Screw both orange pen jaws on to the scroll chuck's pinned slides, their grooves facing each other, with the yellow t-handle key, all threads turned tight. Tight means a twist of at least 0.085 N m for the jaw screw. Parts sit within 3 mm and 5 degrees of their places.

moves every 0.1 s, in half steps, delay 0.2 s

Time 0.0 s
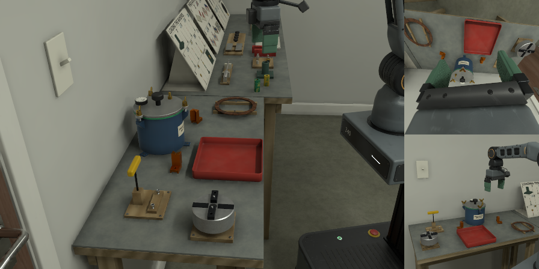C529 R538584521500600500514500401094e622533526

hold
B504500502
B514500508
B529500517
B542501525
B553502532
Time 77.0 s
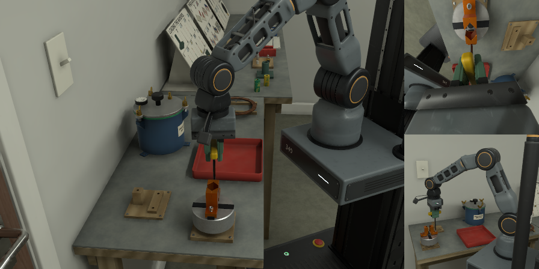C529 R501625446500600500401500514015e562538490

R500498500500560500500
R500498500500556500500
R500498500500536500500
hold
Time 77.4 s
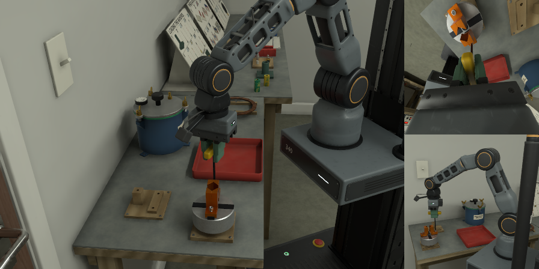C529 R501625446500600500416500555015e562538490

R500498500500502500500
hold
hold
R500492500500494500500
R500486500500482500500
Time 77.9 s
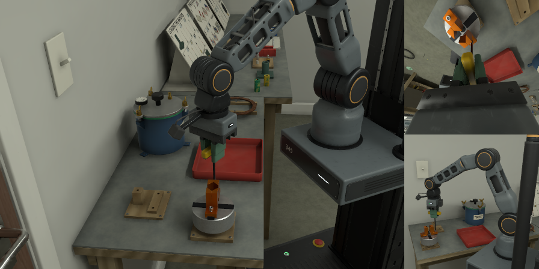C529 R501625446500600500423500563015e562538490

R502488501498444499500
R502496501500404500500
R500500500500382500500
R501500498500378500500
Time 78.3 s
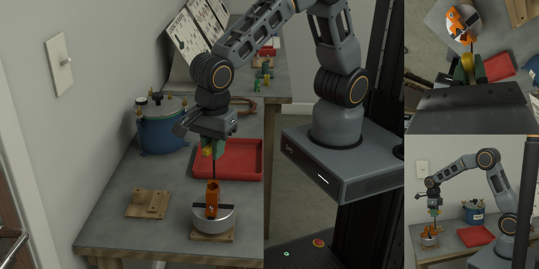C529 R501623446500600500405500530015e563538491

R502500501501378498500
R502500501500378500500
R502500501500378500500
R501500503500378500500
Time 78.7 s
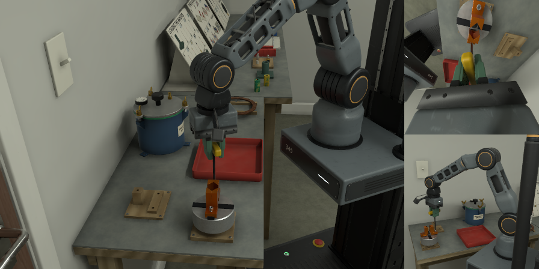C529 R501623446500600500410500455015e563538491

R499500502501378498500
R499500502501378498500
R500500500500376500500
R500498500500378500500
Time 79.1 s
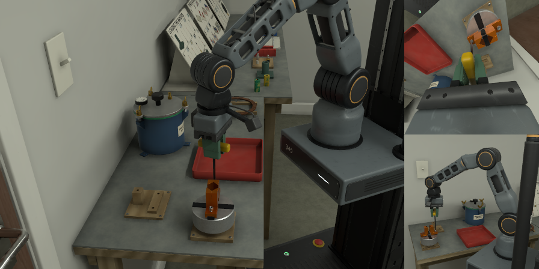C529 R501623446500600500477500403015e563538491

R500498500500378500500
R499500502500378500500
R499500502500376500500
R499500502500376500500
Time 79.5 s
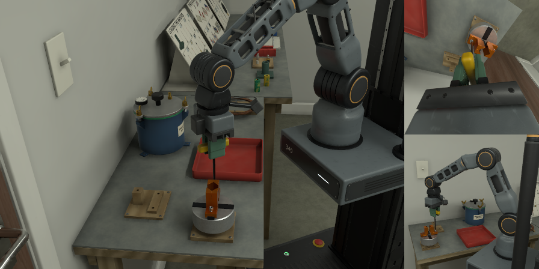C529 R501623446500600500560500420015e563538491

R500500500500376500500
R500500500500378500500
R498500499500378500500
R498500499500378500500
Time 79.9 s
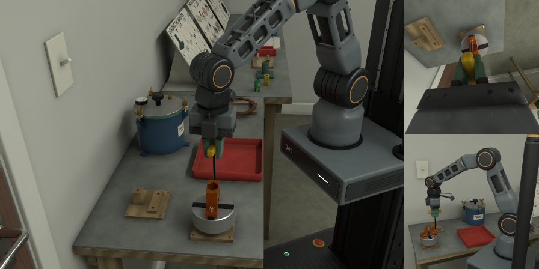C529 R501623447500600500600500508015e563538491

R498500499500378500500
R500498500500376500500
R500500500500378500500
R500502500500386500500
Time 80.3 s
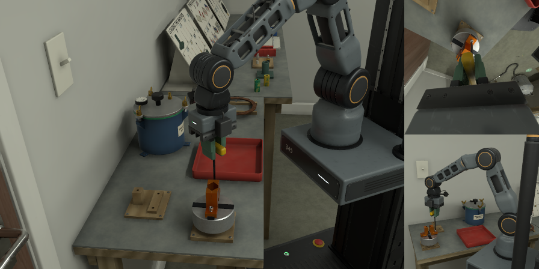C529 R501623446500600500566500575015e563538491

R500506500500426500500
R500508500
R500508500
R500506500500500500500
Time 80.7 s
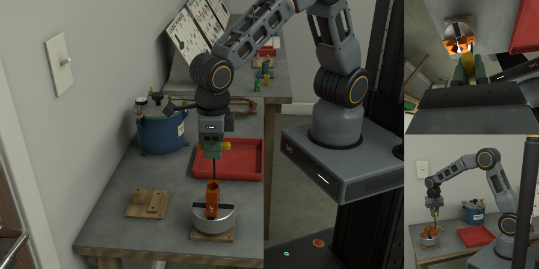C529 R501624446500600500507500600015e562538491

hold
hold
hold
R500500500500524500500
